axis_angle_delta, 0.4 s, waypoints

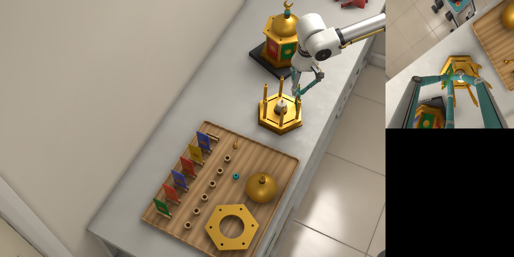R 428 -472 990, 2 1 -100, 95 32 2, 0, tips 0 -9 199, 5 3 199, -4 3 199. Base. Camera 268 535 2274, 28 -48 -83, -91 -40 -8

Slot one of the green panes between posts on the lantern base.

position: 0.0 0.0 -0.4; gripper: 0.3; thumb: 0.0 1.2 -0.5; index: -1.3 -0.9 -0.6; middle: 1.3 -1.0 -0.6
base: 0.0 0.0 0.0
